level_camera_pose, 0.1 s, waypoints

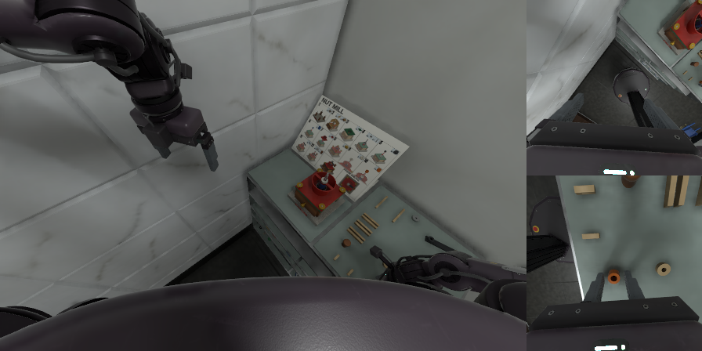R 380 713 56, 0 100 0, 77 0 64, 36. L -164 304 261, 0 100 0, 95 0 -30, 110. Base. Camera 745, 0 82 58, 100 0 0
R595678264500600500577500564036 L459576315500600500595500470110 B500500500

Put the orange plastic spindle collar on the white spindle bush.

R595680264 L459576315500600500596500471110 B500499500
